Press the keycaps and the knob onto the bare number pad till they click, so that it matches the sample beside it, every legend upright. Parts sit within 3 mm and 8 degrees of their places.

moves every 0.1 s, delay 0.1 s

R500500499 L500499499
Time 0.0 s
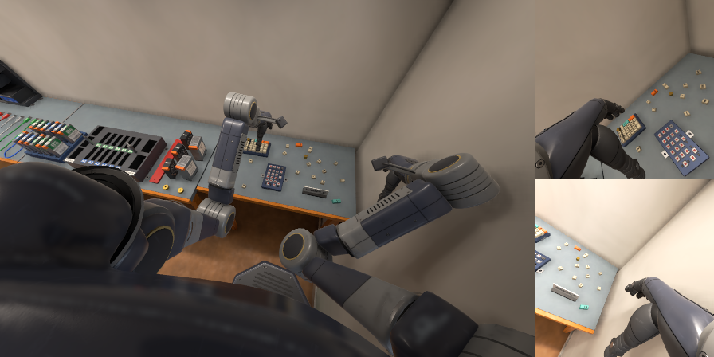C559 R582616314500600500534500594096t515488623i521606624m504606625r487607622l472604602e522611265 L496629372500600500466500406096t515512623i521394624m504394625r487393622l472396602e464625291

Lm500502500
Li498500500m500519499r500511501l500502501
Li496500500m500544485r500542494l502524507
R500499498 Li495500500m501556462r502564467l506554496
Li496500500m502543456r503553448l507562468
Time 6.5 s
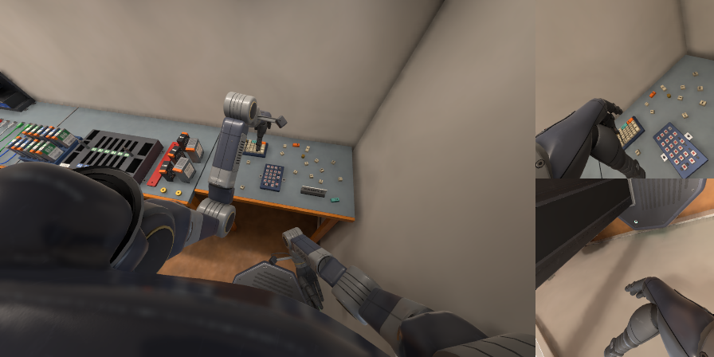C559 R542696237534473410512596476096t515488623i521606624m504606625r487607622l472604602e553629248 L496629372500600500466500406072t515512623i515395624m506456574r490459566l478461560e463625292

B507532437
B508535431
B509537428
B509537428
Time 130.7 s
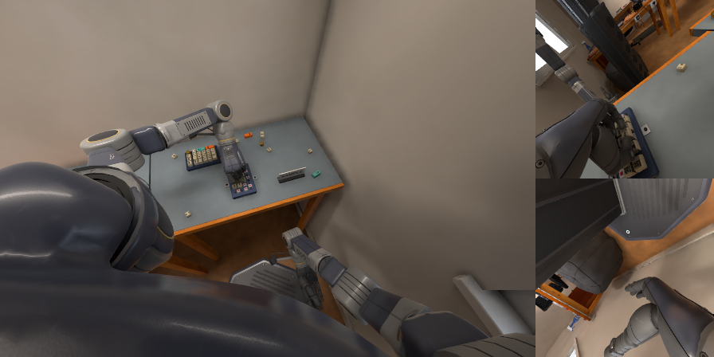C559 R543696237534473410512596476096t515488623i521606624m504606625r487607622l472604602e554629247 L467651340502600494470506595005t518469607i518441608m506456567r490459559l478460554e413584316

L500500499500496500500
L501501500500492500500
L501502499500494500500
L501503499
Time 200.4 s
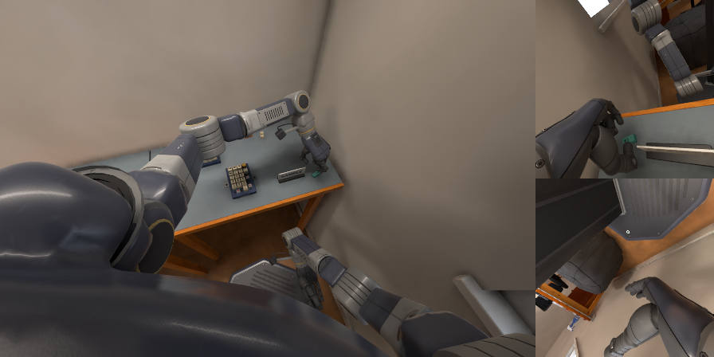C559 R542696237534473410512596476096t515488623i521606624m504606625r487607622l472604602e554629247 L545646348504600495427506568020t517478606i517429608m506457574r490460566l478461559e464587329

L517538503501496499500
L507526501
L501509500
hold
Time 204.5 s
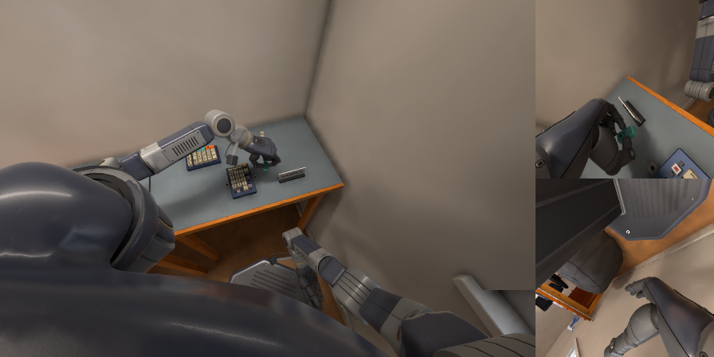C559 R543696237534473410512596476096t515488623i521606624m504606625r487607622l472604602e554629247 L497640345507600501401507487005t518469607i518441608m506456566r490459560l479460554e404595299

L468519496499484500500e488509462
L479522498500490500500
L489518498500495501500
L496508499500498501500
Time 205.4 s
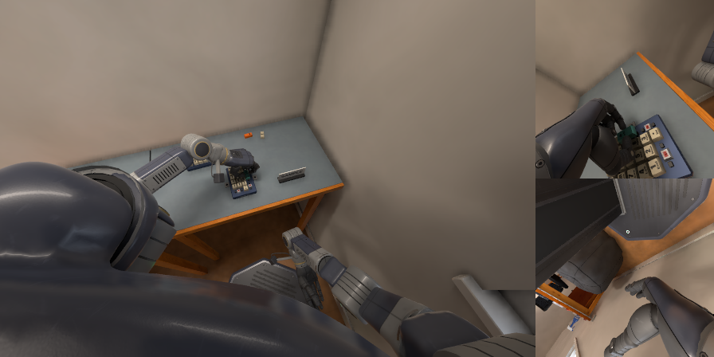C559 R543696237534473410512596476096t515488623i521606624m504606625r487607622l472604602e554629247 L481651344506600502408506462005t518469607i518441608m506456566r490459560l479460554e398601281

L501502499
L501503499
L501503499
L501503499
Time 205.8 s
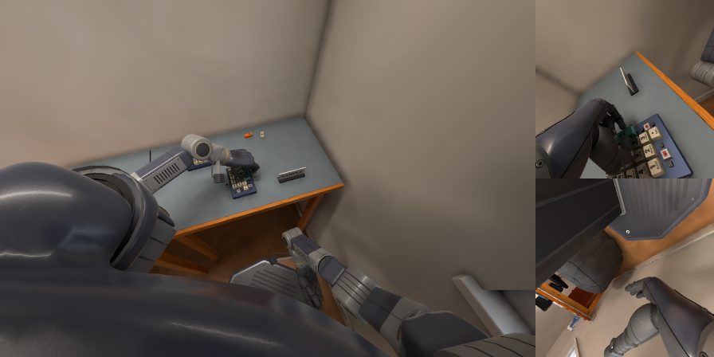C559 R543696237534473410512596476096t515488623i521606624m504606625r487607622l472604602e554629247 L481652344506600502408506462005t518469607i518441608m506456566r490459560l479460554e399601281

hold
hold
hold
L501500498
hold
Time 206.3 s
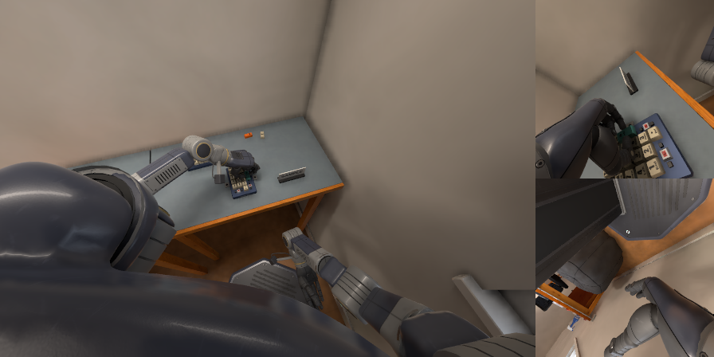C559 R543696237534473410512596476096t515488623i521606624m504606625r487607622l472604602e554629247 L481653344506600502408506462005t518468607i518440609m506456566r490459560l479460554e399601281

hold
hold
Lt499499499i500503499
Lt501500500i500501500
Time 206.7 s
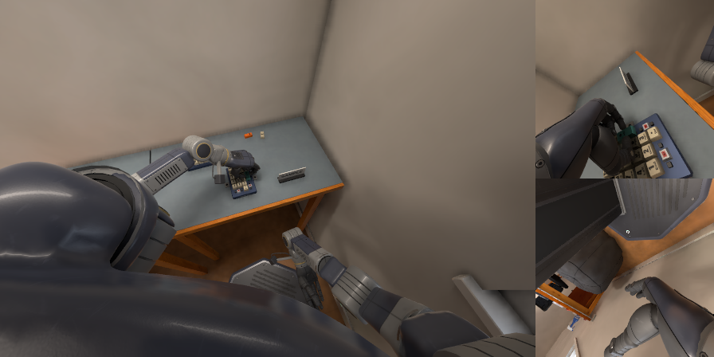C559 R543696237534473410512596476096t515488623i521606624m504606625r487607622l472604602e554629247 L481653344506600502408506462005t518468607i518440609m506456566r490459560l479460554e399601281

Lt500502500i500498500
Lt500503500i500497499
Lt500503500
Li500499500
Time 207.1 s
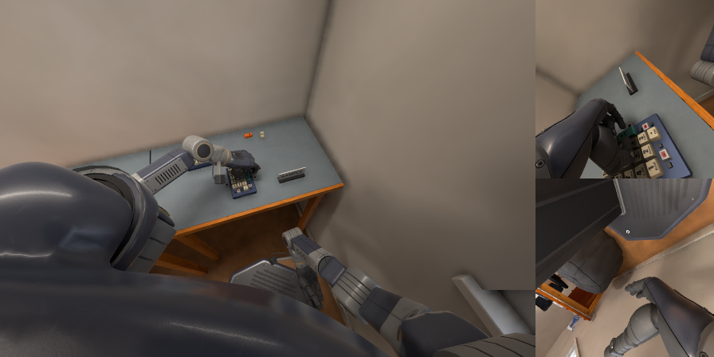C559 R543696237534473410512596476096t515488623i521606624m504606625r487607622l472604602e554629247 L481653344506600502408506462007t518470606i518438608m506456566r490459560l479460554e399602281

L500499499
L500498499
L500496499499500502500
L501494499498500505500t500499501i500498500m500500502r500500502l500500501
L501494499499500505500t500498500i500499499m500500505l500500502
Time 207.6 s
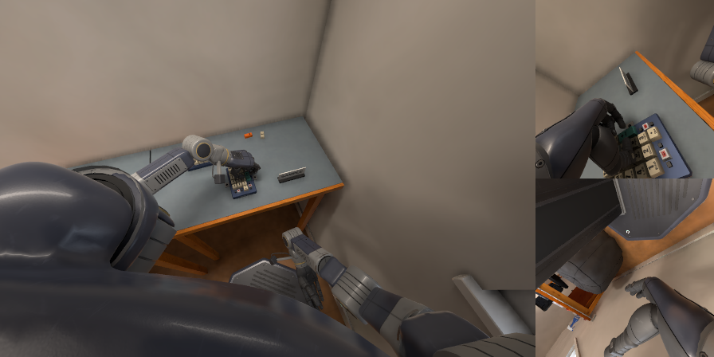C559 R543696237534473410512596476096t515488623i521606624m504606625r487607622l472604602e554629247 L481652344504600501407504462009t518471606i518438609m506456566r490459560l479460554e399600283

Lm500500506
L501498499500500501500m500500505r500500502l500500502
Lm500500503r500500502
Lr500500502l500500502
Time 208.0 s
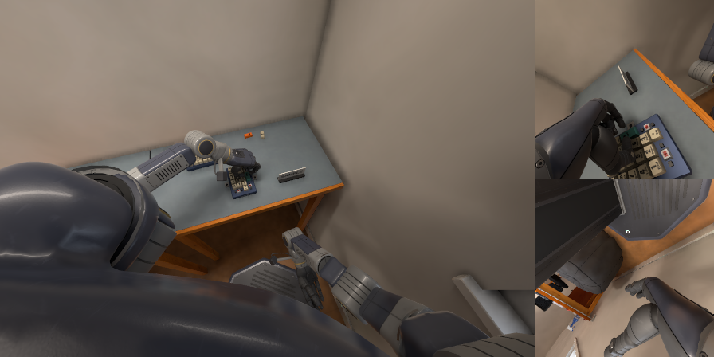C559 R543696237534473410512596476096t515488623i521606624m504606625r487607622l472604602e554629247 L481651343500600500407500462008t518470606i518437608m506457572r490460562l478460556e398599284

L500500499t500495500i500505500m500500501r500500503l501501503
L500500500r500500503
L501500500i500505500
L501500499i501505500
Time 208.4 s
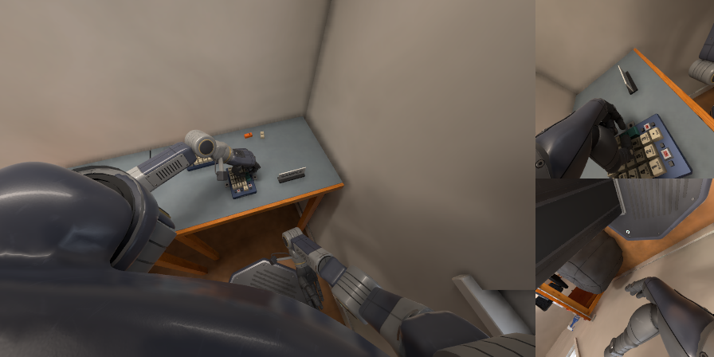C559 R543696237534473410512596476096t515488623i521606624m504606625r487607622l472604602e554629247 L481651344500600500407500462001t518465607i518441608m507457574r490460566l479461560e399599285

Lt500499500i501505500
L500501499t500499500i501505500
Lt499498500i500505500
L501501499t500497500
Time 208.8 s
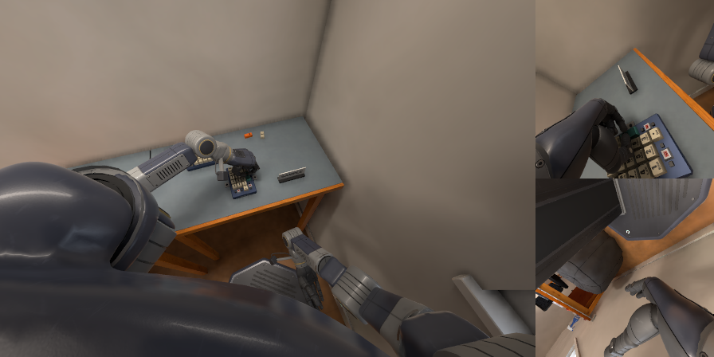C559 R543696237534473410512596476096t515488623i521606624m504606625r487607622l472604602e554629247 L481651344500600500407500462000t518464607i519446608m507457574r490460566l479461560e399599285

L501501499t500497500
L501502499t500496500
L500505499t500495500
L500509498t500500499
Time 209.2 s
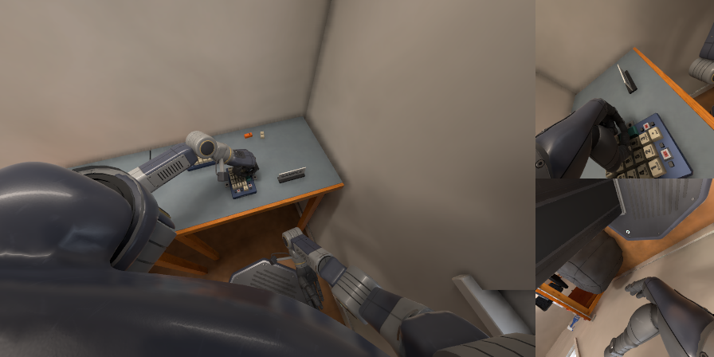C559 R543696237534473410512596476096t515488623i521606624m504606625r487607622l472604602e554629247 L481653344500600500407500462000t517460607i519448608m507457574r490460566l479461560e399600284

L500513498t501498498i501504498m500500499r500500499l500500499
L500518498t501496497i501505497m500500497r500500497l500500497
L500519498t501495499i501505499l501500497
L499519497m500500497r500500497
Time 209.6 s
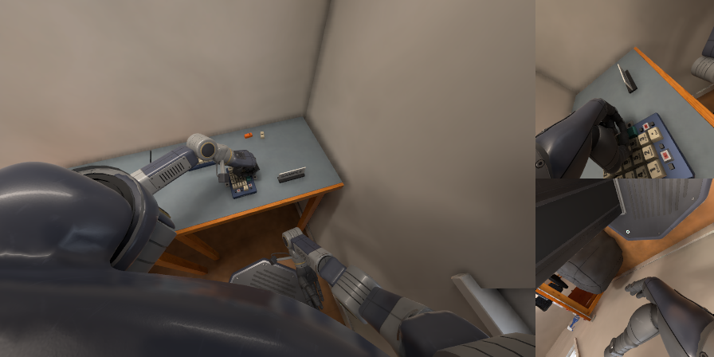C559 R543696238534473410512596476096t515488623i521606624m504606625r487607622l472604602e554629249 L482654345501600501408502462000t518461603i520450604m507457572r490460564l479461558e400601285

Li500504501m500500497r500500497l501499498
hold
Lm500500497r500500497l500500498
L499510497t500498502i500501502r500500499
L499495497t499507505i498490504m500500502r500500501l501501501e497494503
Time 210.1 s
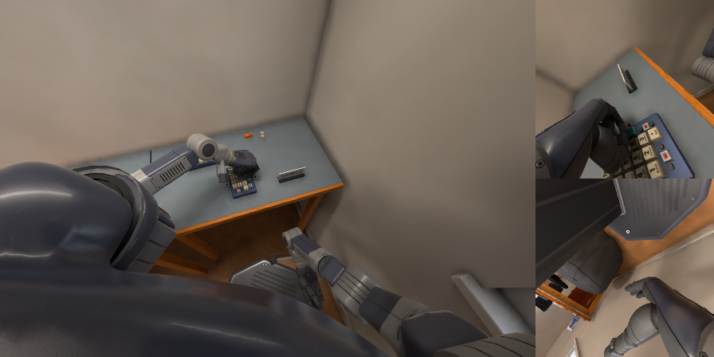C559 R543696238534473410512596476096t515488623i521606624m504606625r487607622l472604602e554629249 L482654345501600501408502462000t517461603i520450604m507457568r490460561l479460555e400601285

L500487502499498501500t499519504i497477503m500501504r500499504l500501504e497492506
L502484512501492499500t497521502i496474501m500502504r500500504
L505488523501484499500t499516501m500501503r500499503l500500503
L508494537501474499500t499509500m499499503r500500502
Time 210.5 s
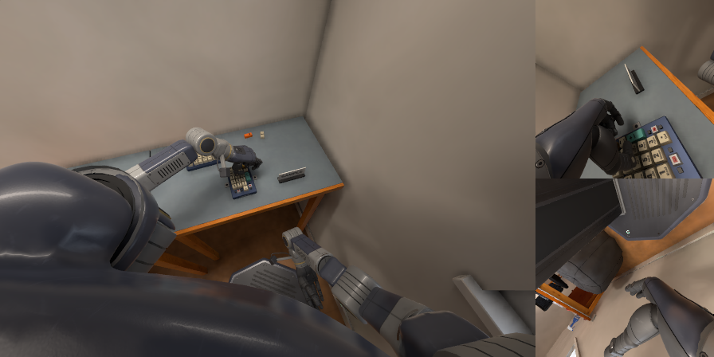C559 R543696237534473410512596476096t515488623i521606624m504606625r487607622l472604602e554629248 L482649350501600500413501451024t515480608i516424608m507458572r490460564l479461559e400600287

L511501551501467499500t500504499i500498500
L513505561502463499500
L514507564503462499500t501500499e540512535
L514509565503462500500e544506538
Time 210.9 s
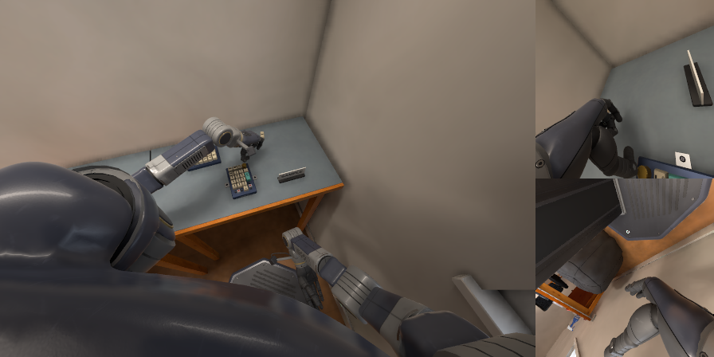C559 R543696237534473410512596476096t515488623i521606624m504606625r487607622l472604602e554629247 L487651374502600502449502414029t516484607i516422608m506457574r490459566l479461559e414605299

L513510561503463500500e548502538
L512511555503464500500e550497535
L510510544503470500500e545493529
L507508530503479500500
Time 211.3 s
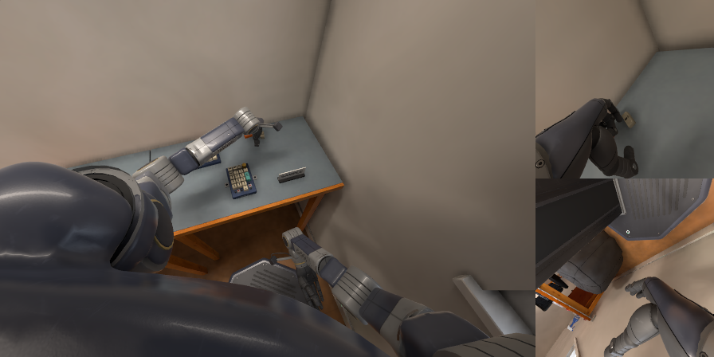C559 R542696237534473410512596476096t515488623i521606624m504606625r487607622l472604602e554629247 L492656398501600504498504400029t516484607i516422608m506457574r490459566l479461559e433604314

L504505517502487501500
hold
L500499501501499500500
hold
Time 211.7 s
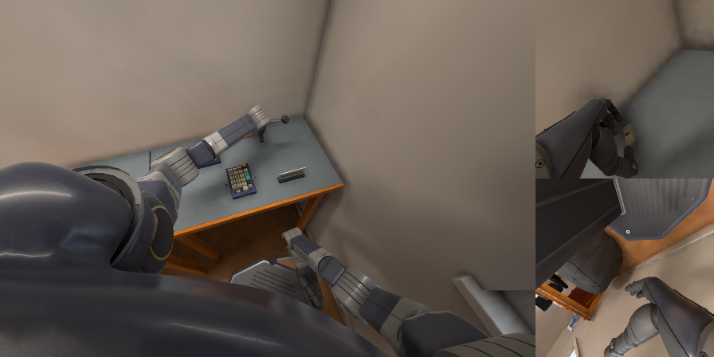C559 R542696237534473410512596476096t515488623i521606624m504606625r487607622l472604602e554629247 L493657403499600506509506401029t516484607i516422608m506457574r490459566l479461559e439603317

hold
L501503499500501500500t500495500i500505500
L501506499
L501505499500501500500i500505500
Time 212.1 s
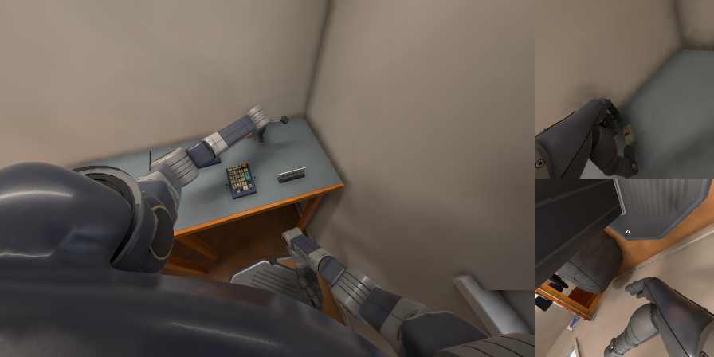C559 R542696237534473410512596476096t515488623i521606624m504606625r487607622l472604602e554629247 L493658403500600506508506401026t516482607i516425608m506457574r490459566l479461559e439603317

L501502499t501497500i501505500
Li501505500
L500500499i501505500
Lt500498499i500505500
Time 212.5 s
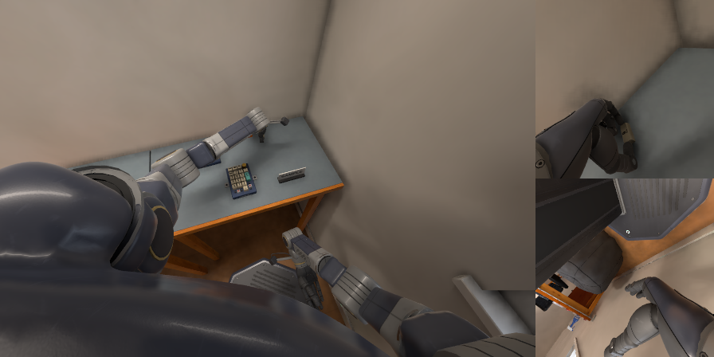C559 R542696237534473410512596476096t515488623i521606624m504606625r487607622l472604602e554629247 L493660403500600506508506400019t517478607i517431608m506457574r490459566l479461559e439604317

Lt499501499i500501499
Lt499499499i500502499m501500497r500500497l500500498
Lt500499499
Lt501496499i501504499m500500497l500500497
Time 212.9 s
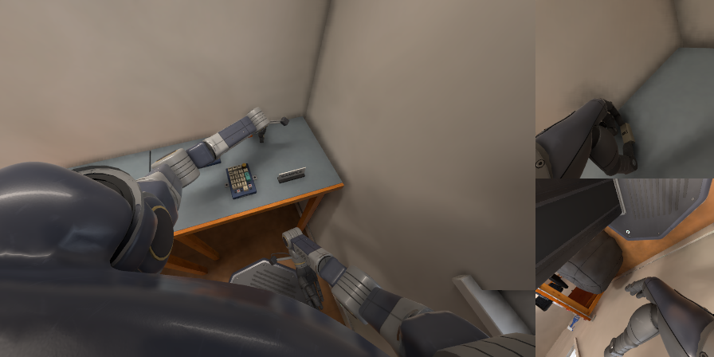C559 R542696237534473410512596476096t515488623i521606624m504606625r487607622l472604602e554629247 L493660403500600506508506400020t516479606i517432607m506457572r490459563l479461558e439604317

Lm500500497r500500497
Lm500500497l501499498
Lt499497499m500500497r500500497l501499498
hold
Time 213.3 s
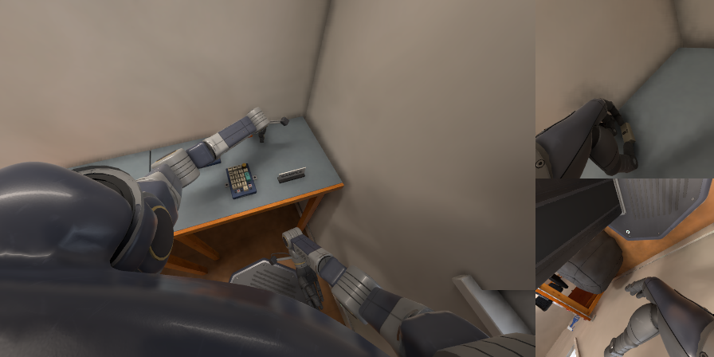C559 R542696237534473410512596476096t515488623i521606624m504606625r487607622l472604602e554629247 L493660403500600506508506400019t517478607i518431608m506457568r490459561l479460555e439604317

Lm500499498r499499498l500499498
L500498499
L500496498500501500500
L498491491500504500500
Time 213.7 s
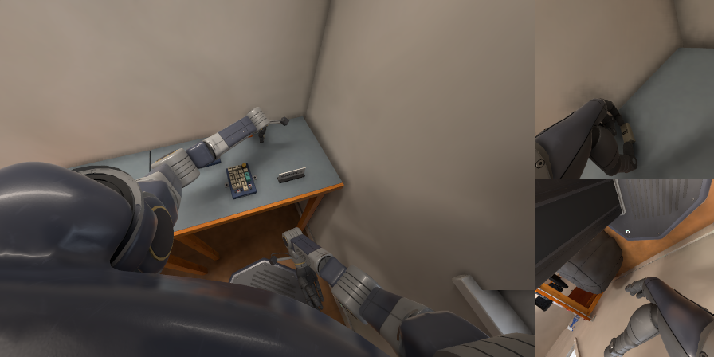C559 R542696237534473410512596476096t515488623i521606624m504606625r487607622l472604602e554629247 L493659403500600506507506400019t517478607i518431608m506456567r490459559l479459553e439603317

L495486482500509500500
L491485468500517500500e466508480
L487485455500525500500e457509470
L484485443500530500500e452508460
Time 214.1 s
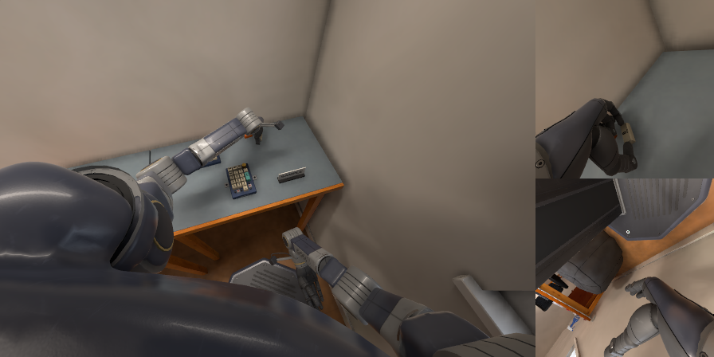C559 R542696237534473410512596476096t515488623i521606624m504606625r487607622l472604602e554629247 L489653391501600506483506402019t517478607i518431608m506456567r490459559l479459553e425607308

L483485435500533500500e452503454
L482488429499534500500e452496451
L481490427499535500500e454487452
L481493428499535500500e457479455
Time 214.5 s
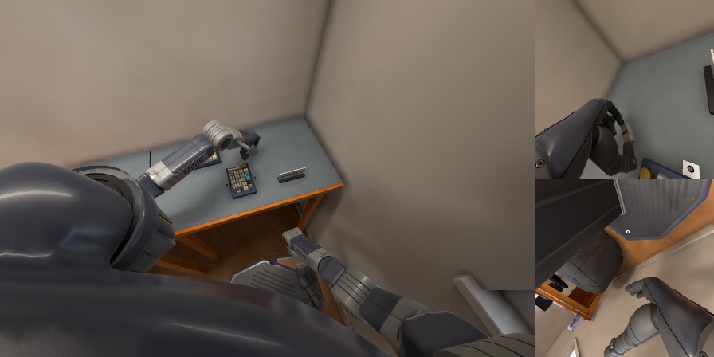C559 R543696237534473410512596476096t515488623i521606624m504606625r487607622l472604602e554629247 L482648362504600506438507422019t517478607i518431608m506456567r490459559l479459553e405606287

L482496431499534500500e462473460
L484500438499532500500
L486503448499529500500
L490508462499521500500
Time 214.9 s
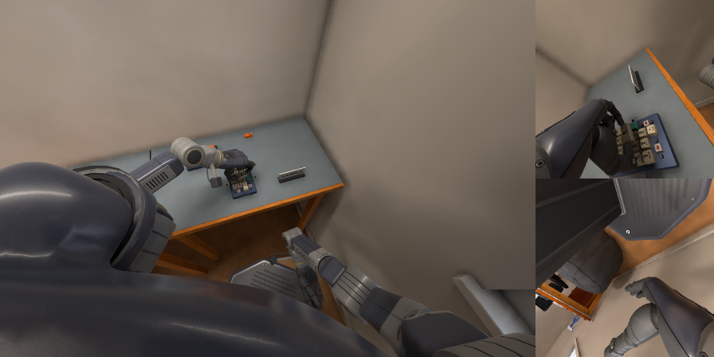C559 R543696237534473410512596476096t515488623i521606624m504606625r487607622l472604602e554629248 L475647336506600504409507458019t517478607i518431608m506456567r490459559l479459553e392596271

L494512475499513500500
L497508487499507501500
hold
L500500499499500500500
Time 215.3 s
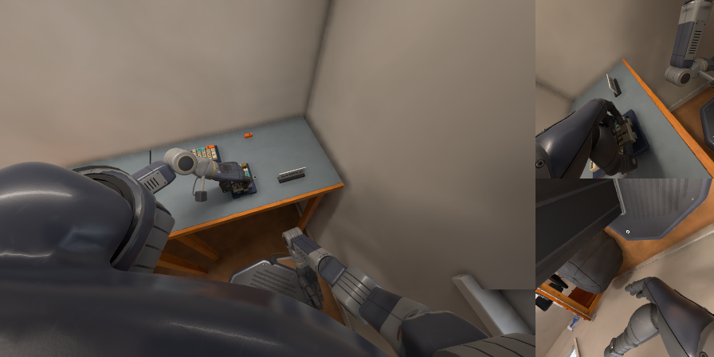C559 R543696237534473410512596476096t515488623i521606624m504606625r487607622l472604602e554629248 L473650329506600502405506470019t517478607i518431608m506456567r490459559l479459553e391594268

hold
hold
L500500500500499500500
L501501501
L501503500500499500500
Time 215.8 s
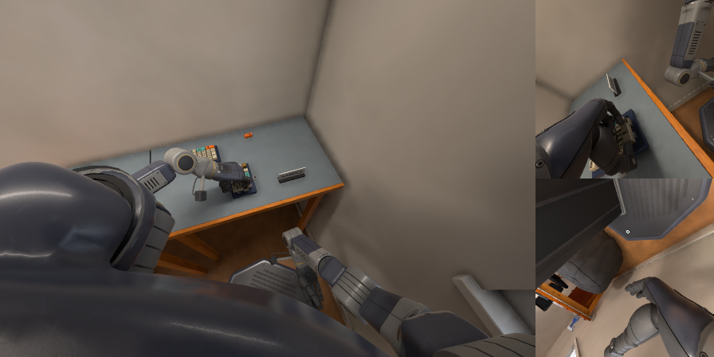C559 R543696237534473410512596476096t515488623i521606624m504606625r487607622l472604602e554629248 L473651329506600502405506469019t517478607i518431608m506456567r490459559l479459553e391594268

L501504499
L500504499
L500504499
hold
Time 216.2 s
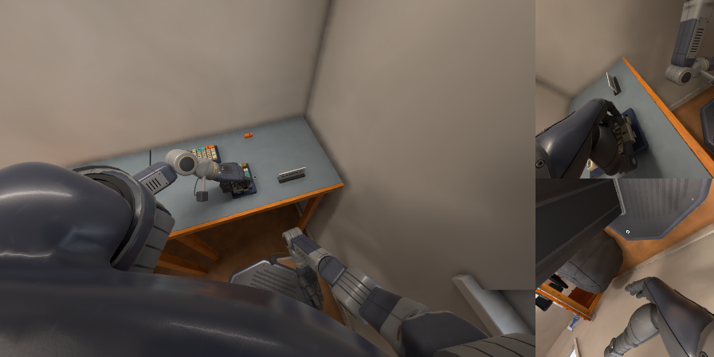C559 R543696237534473410512596476096t515488623i521606624m504606625r487607622l472604602e554629247 L473653329506600502405506468019t517478607i518431608m506456567r490459559l479459553e392596267

Lt501498499
hold
hold
L501500499
